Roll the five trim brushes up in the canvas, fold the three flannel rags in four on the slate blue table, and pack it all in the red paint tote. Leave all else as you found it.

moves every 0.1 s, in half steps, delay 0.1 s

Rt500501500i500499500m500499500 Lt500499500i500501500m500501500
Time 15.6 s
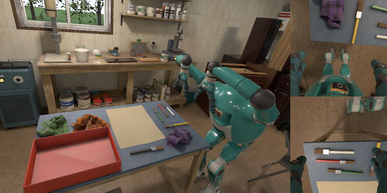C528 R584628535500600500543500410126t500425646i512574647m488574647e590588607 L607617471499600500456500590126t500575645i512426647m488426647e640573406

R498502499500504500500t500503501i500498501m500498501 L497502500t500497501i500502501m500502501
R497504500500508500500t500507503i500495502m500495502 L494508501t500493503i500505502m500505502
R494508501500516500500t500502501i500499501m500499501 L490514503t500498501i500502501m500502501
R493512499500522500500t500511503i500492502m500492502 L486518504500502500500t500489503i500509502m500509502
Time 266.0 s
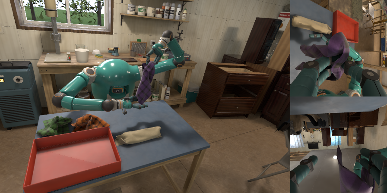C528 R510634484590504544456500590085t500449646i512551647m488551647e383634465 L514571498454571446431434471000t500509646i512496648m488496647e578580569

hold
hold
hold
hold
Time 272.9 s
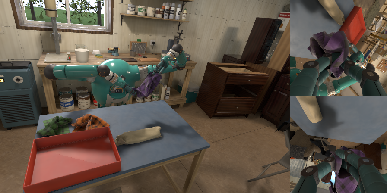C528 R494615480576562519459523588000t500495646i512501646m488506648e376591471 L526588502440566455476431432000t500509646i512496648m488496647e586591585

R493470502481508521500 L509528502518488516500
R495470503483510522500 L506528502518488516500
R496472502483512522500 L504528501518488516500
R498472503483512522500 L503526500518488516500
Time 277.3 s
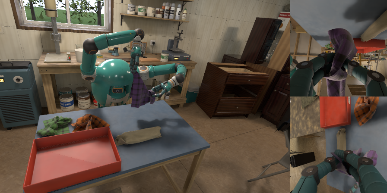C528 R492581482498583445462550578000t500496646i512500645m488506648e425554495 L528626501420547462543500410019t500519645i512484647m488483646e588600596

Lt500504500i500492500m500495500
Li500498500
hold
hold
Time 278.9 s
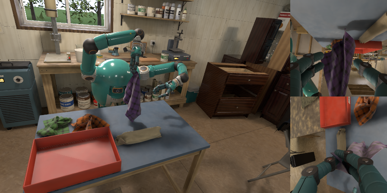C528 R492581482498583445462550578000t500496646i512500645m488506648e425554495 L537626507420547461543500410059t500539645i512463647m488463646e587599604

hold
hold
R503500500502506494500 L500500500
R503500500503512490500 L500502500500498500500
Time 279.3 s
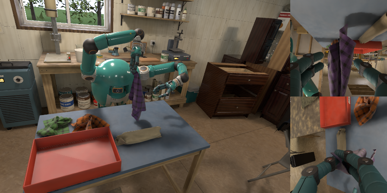C528 R492581482498583445462550578000t500496646i512500645m488506648e425554495 L537626508420547462543500410060t500539645i512462647m488463646e587599604

R504500498505520484500 L500502500500496500500
R505500497506524479500e493498499 L499502502499496502500
R507500498507526478500 L499502502499496502500
R507500498509526476500 L499502502
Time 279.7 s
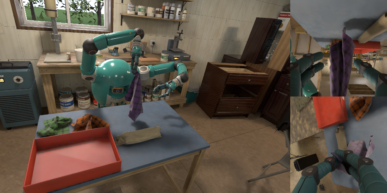C528 R493581482501586449481550584000t500496646i512500645m488506648e424554495 L537627508421546459546499411060t500539645i512462647m488463646e586598605

R507502498509526476500 L499502502502496501500
R505502497507526478500 L499502502499496502500
R505500497507526478500 L499500502499496502500
R506500499506526477500 L499500502499496502500
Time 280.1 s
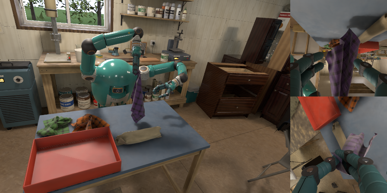C528 R495582482506588454507546589000t500496646i512501646m488505648e423555493 L537627508422545457548499412060t500539645i512462647m488463646e586598607

R507502498506526477500 L499502502499496502500
R507502498507526478500e487498497 L499502502500496500500
R507500498509526476500 L500502500500496500500
R504500498509526476500 L499502502499496502500
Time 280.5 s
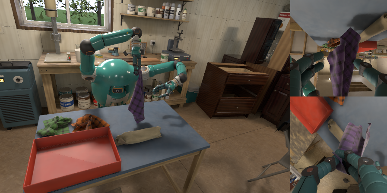C528 R496582481512589456529539587000t500496646i512501646m488504647e421555492 L537627508423545455551500414060t500539645i512462647m488463646e586597608

R504502498507526478500e490510487 L499502502499496502500
R506502499507526478500e494516482 L499502502499496502500
R507500498507526478500 L499502502499496502500
R505500497506526477500 L500502500500496500500
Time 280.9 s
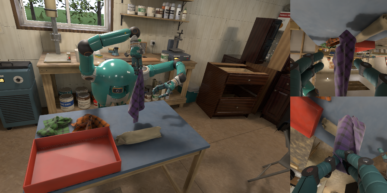C528 R498582481519589459551527581000t500497646i512501646m488504647e419556490 L536628508424544452553499415060t500539645i512462647m488463646e585597610

R504500498506526477500t500522487 L499502502500496500500
R504500498509526476500e490510487 L499502502499496502500
R504500498509526479500e495516483 L499502502499496502500
R504502498509526479500 L500502500499496502500
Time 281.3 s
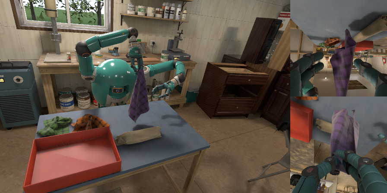C528 R499582481526588459570512570000t500497646i512501646m488504647e416558488 L536628508425543449556499417060t500539645i512462647m488463646e584596611

R504500498511528483500 L499502502
R505500497514530486500 L499500502500496500500
R505500497514530488500 L499502502500496500500
R505500497514530488500 L499502502499496502500
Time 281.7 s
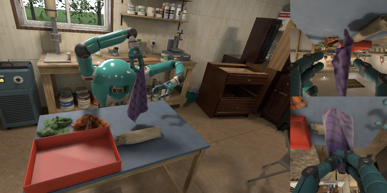C528 R500582480529588461585495552000t500497646i512501646m488504647e417559486 L536628509427542447558499419060t500539645i512462647m488463646e584595613

R505498497514530488500 L499502502499496502500
R505500497514530488500 L499502502499496502500
R505500497516530487500 L499502502499496502500
R504498495514530486500 L500502500500496500500
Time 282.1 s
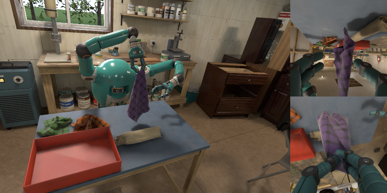C528 R501582479528589465594483530000t500497646i512501646m488504647e418560486 L536629509428541444561499421060t500539645i512462647m488463646e583595614

R502498497513530487500 L500502500500496500500
R502498497514530488500 L499500502499496502500
R505498497514530488500 L499500502499496502500
R505500497514530488500e498498503 L499502502499496502500
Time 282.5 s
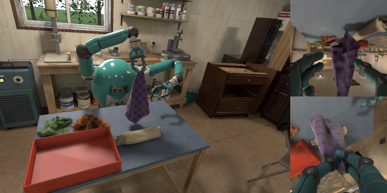C528 R502582479529590468596473509000t500497646i512501646m488504647e418560486 L536629509429540442563499422060t500539645i512462647m488463646e583595615

R502500497516530487500
R502498497514530486500 L499502502500496500500
R502498497513530487500 L497502500500496500500
R502498497514530488500e506512489 L499502502499496502500
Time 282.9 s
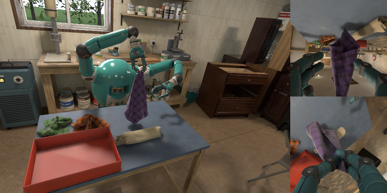C528 R503582478531591471592464484000t500497646i512502646m488503647e418560486 L535630509430539440565499424060t500539645i512462647m488463646e582594617

R504498495514528488500 L500502500499496502500
R504500495516530487500 L500502500499496502500
R504498498516530487500 L499502502499496502500
R504498498514528488500 L499500502500496500500
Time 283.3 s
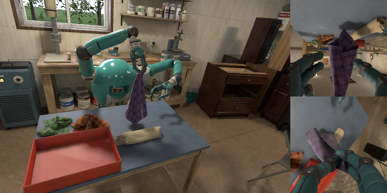C528 R504581477533591474580459457000t500497645i512502646m488503647e418561484 L535630509432538437568499426060t500539645i512462647m488463646e581594618

R502500497510524490500 L499500502500496500500
R501500498508518493500
hold
R500500500501502498500
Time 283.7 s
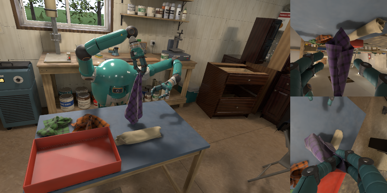C528 R504581477535591476571458443000t500497645i512502646m488503647e418562484 L535630509433538436569499428060t500539645i512462647m488463646e581593619

R500500500
hold
hold
hold
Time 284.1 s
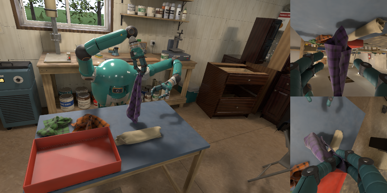C528 R504581477535591476570458442000t500497645i512502646m488503647e417562484 L535630509433538436569499428060t500539645i512462647m488463646e581593619

hold
hold
hold
hold
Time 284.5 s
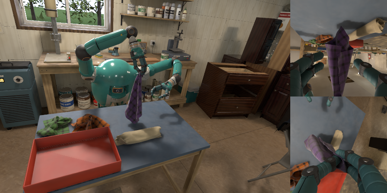C528 R504581477535591476570458442000t500497645i512502646m488503647e418562484 L535630509433538436569499428060t500539645i512462647m488463646e581593619

hold
hold
hold
hold
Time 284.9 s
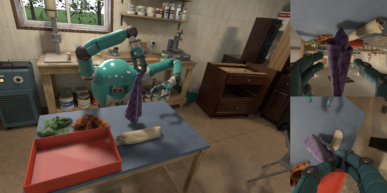C528 R504581477535591476570458442000t500497645i512502646m488503647e418562484 L535630509433538436569499428060t500539645i512462647m488463646e581593619

hold
hold
hold
hold
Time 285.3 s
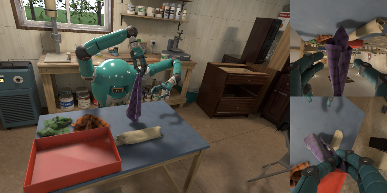C528 R504581477535591476570458442000t500497645i512502646m488503647e418562484 L535630509433538436569499428060t500539645i512462647m488463646e581593619

hold
hold
hold
hold
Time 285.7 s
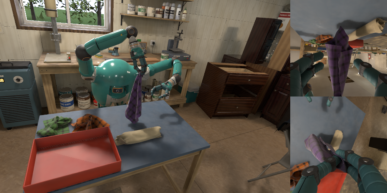C528 R504581477535591476570458442000t500497645i512502646m488503647e418562484 L535630509433538436569499428060t500539645i512462647m488463646e581593619

hold
hold
hold
hold
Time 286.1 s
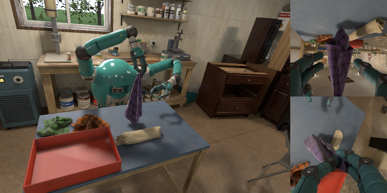C528 R504581477535591476570458442000t500497645i512502646m488503647e418562484 L535630509433538436569499428060t500539645i512462647m488463646e581593619

hold
hold
hold
hold
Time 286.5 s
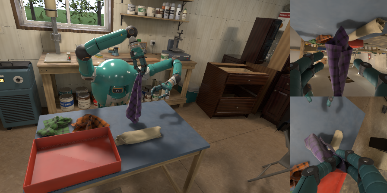C528 R504581477535591476570458442000t500497645i512502646m488503647e418562484 L535630509433538436569499428060t500539645i512462647m488463646e581593619

L498502499t500499500i500501500m500501500
L491500493499498502500
L481498485499494502500t500497500i500503500m500502500
L473498476499492502500t500495500i500504500m500504500
L464498469498490503500t500497500i500503500m500503500
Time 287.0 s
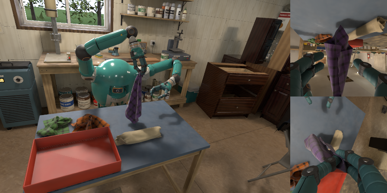C528 R504581477535591476570458442000t500497645i512502646m488503647e418562484 L533630508434537434571500429058t500538645i512463647m488463646e582594618

L460500466498488503500t500496500i500503500m500503500
L462498467496488502500t500490498i500508499m500508499
L465498470496490502500t500498500i500501500m500501500
L467498471499490502500t500492498i500506499m500506499
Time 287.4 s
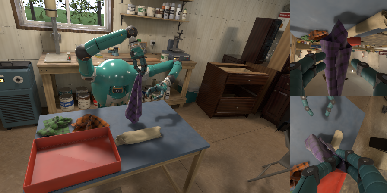C528 R504581477535591476570458442000t500497645i512502646m488503647e418562484 L525630501439535429576500435047t500532645i512468646m488468646e584596611

L473498473499490502500t500501501i500501501m500501501
L479498478498492503500t500497500i500503500m500503500
L481498482499494502500t500503501i500499500m500500501
L481500485499494502500
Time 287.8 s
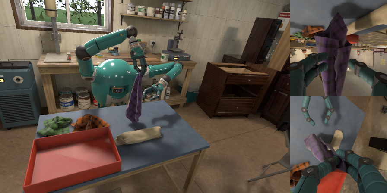C528 R504581477535591476570458442000t500497645i512502646m488503647e418562484 L519629495443533425580500440040t500528645i512472647m488471646e587599604

L482498484499494502500t500501500i500500501
L482498484499494502500i500501500m500501500
L484498485499494502500i500501500
L492498491
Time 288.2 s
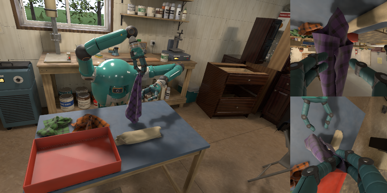C528 R504581477535591476570458442000t500497645i512502646m488503647e418562484 L515629492445532422582500442041t500529645i512471647m488471647e589602598

hold
hold
hold
L498500496
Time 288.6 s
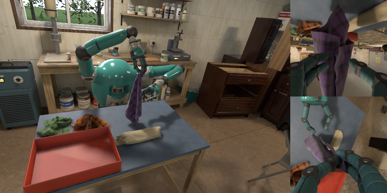C528 R504581477535591476570458442000t500497645i512502646m488503647e418562484 L514629491446531422583500444040t500529645i512472647m488472647e589603596

L496500492
L493500487
L491500483e503506477
L489500481500498500500
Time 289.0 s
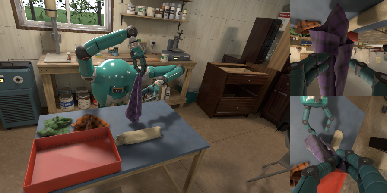C528 R504581477535591476570458442000t500497645i512502646m488503647e418562484 L513629488446531422582500443040t500529645i512472647m488472647e589604592

L488498483
L490500484
L490500484
L488500483
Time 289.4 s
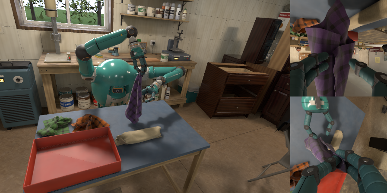C528 R504581477535591476570458442000t500497645i512502646m488503647e418562484 L511629485447531421583500444040t500529645i512472647m488472647e590606588

L488500483
L490500484
L490500484
L488500483
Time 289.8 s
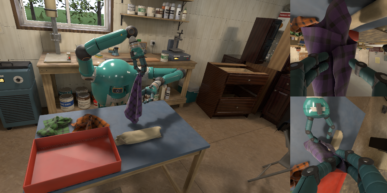C528 R504581477535591476570458442000t500497645i512502646m488503647e418562484 L508629481447531421583500444040t500529645i512472647m488472647e590609582

L489500481
L488500483499500502500
L490500484
L493500487
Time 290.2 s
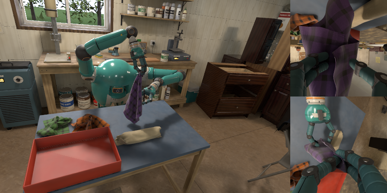C528 R504581477535591476570458442000t500497645i512502646m488503647e418562484 L506629477447531421583500444040t500529645i512472647m488472647e589612576

L495500491e497496488
L495500496e498494493
Le498496496
L500500500
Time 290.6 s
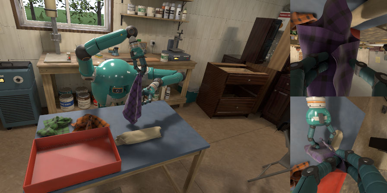C528 R504581477535591476570458442000t500497645i512502646m488503647e418562484 L505629475447531421583500444040t500529645i512472647m488472647e589612574

hold
hold
hold
hold
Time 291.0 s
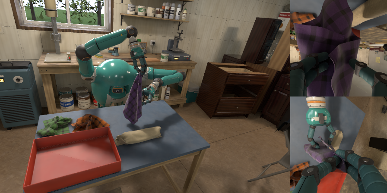C528 R504581477535591476570458442000t500497645i512502646m488503647e418562484 L505629475447531421583500444040t500529645i512472647m488472647e589612574

hold
hold
hold
hold
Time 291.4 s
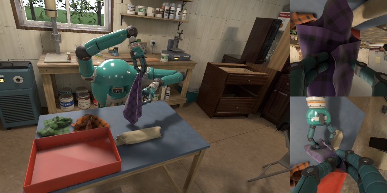C528 R504581477535591476570458442000t500497645i512502646m488503647e418562484 L505629475447531421583500444040t500529645i512472647m488472647e589612574

hold
hold
hold
hold
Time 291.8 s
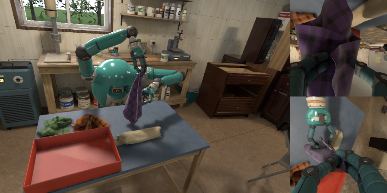C528 R504581477535591476570458442000t500497645i512502646m488503647e418562484 L505629475447531421583500444040t500529645i512472647m488472647e589612574

hold
hold
hold
hold
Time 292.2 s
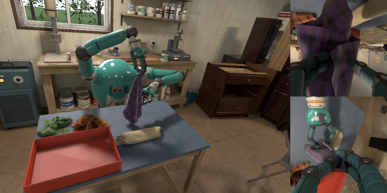C528 R504581477535591476570458442000t500497645i512502646m488503647e418562484 L505629475447531421583500444040t500529645i512472647m488472647e589612574

hold
hold
hold
hold
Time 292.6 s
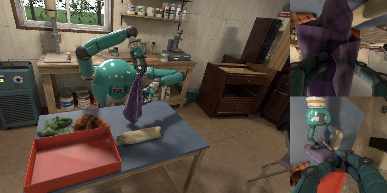C528 R504581477535591476570458442000t500497645i512502646m488503647e418562484 L505629475447531421583500444040t500529645i512472647m488472647e589612574

hold
hold
hold
hold
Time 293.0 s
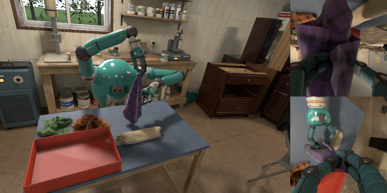C528 R504581477535591476570458442000t500497645i512502646m488503647e418562484 L505629475447531421583500444040t500529645i512472647m488472647e589612574

hold
hold
hold
hold
hold
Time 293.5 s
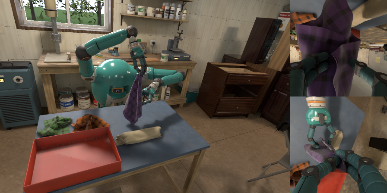C528 R504581477535591476570458442000t500497645i512502646m488503647e418562484 L505629475447531421583500444040t500529645i512472647m488472647e589612574

Lt500499500i500501500m500502500
L502502501t500494499i500505499m500505499
L502504504t500500501i500501500m500501500
L502504504t500494499i500505499m500505499
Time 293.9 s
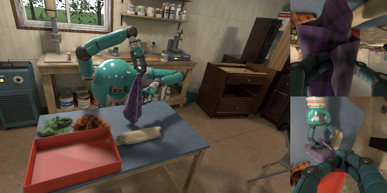C528 R504581477535591476570458442000t500497645i512502646m488503647e418562484 L505629476447531421583500444035t500526645i512474646m488475646e589612574

L502502504t500498501i500502501m500503501
L503502502t500497500i500502500m500502500
L503504502t500491498i500507499m500507499
L502504504t500496500i500505500m500505500
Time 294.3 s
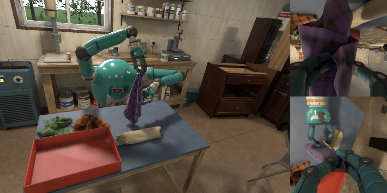C528 R504581477535591476570458442000t500497645i512502646m488503647e418562484 L505630476447531421583500444030t500524645i512477646m488477647e589612575

L502502504t500497500
L503502502t500498500i500502500m500503500
Lt500489496i500508497m500509497
Lt500499500i500502500m500502500
